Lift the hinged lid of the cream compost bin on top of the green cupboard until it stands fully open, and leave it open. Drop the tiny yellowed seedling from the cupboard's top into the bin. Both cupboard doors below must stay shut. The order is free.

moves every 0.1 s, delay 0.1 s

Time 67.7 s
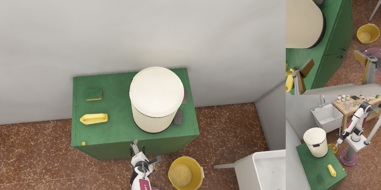C568 R503802288508587549561535429144

hold
R501497498499501499500
R502491495499503496492
R510481489498507494500
R523472482496512493485
R536466480498515496500
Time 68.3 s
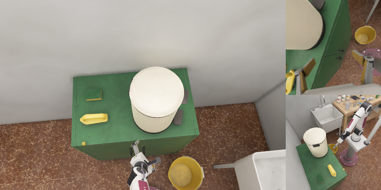C568 R505798286514587547559531426133

R548463485501516498482
R556464494507516501500
R560466505512515502484
R559467514516513504500
R556468521519511504487
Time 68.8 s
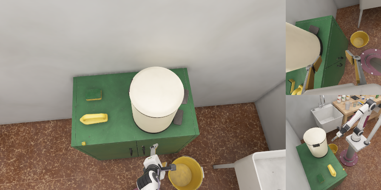C568 R525784283524584549542537417092

R550469525522509505500
R544469528523507506488
R538469528524505506500
R533467528524503507490
R528464525524502507500
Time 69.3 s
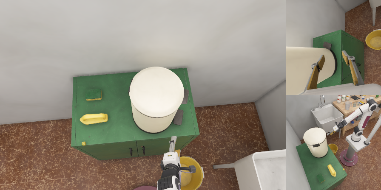C568 R542773293523570567529561426069

R524462523524501508491
R520461520523500508500
R516460517523499508500
R511458514523499508500
R507455512524498508500
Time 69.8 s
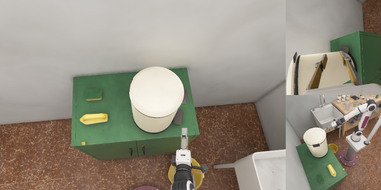C568 R552757303516545588519586453051

R503452510524498509500
R499450509524498509500
R494447509523499509500
R489446509522499508500
R486451509519500507500
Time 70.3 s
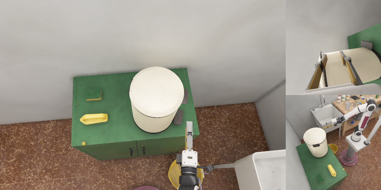C568 R552737307510516598508598483051

R486461509515500506500
R490474507509500505500
R494486504505500503500
hold
hold
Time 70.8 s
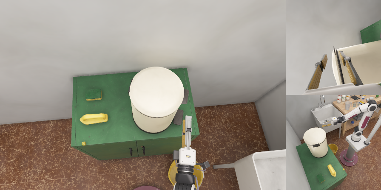C568 R547724310510501600500600499051

hold
R500501502
R501502510
R502503520500500500495
R504504535
R504504545500500500481
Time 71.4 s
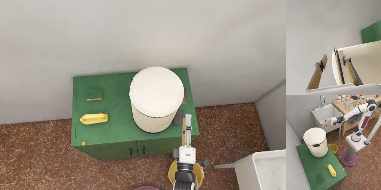C568 R548724313510500600500600500051

R505503549
R504502546500500499491
R504501538
R503500529500500500496
R502500521
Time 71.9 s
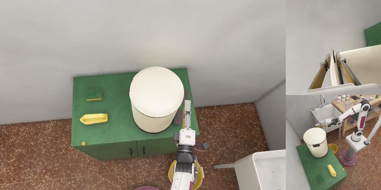C568 R549725331510500600500600500024

R502500515
R502500509
hold
hold
R500500501500500500480
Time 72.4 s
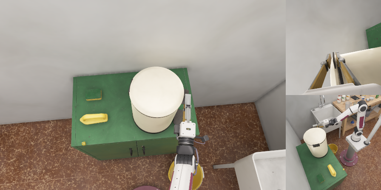C568 R550725337510500600500600500020

hold
hold
hold
hold
hold
